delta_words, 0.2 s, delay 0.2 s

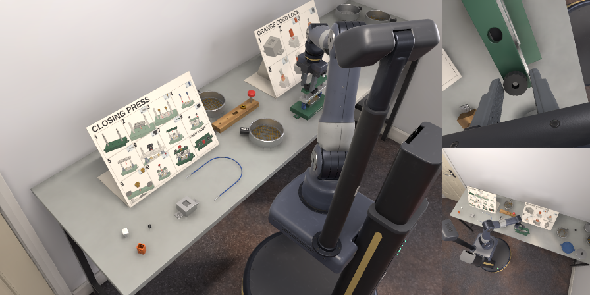R 345 918 1269, 0 100 0, 64 0 -77, 35. Base. Camera 1060, 0 71 71, 100 0 0

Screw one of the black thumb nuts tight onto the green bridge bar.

R down 1 close 14 B500500500
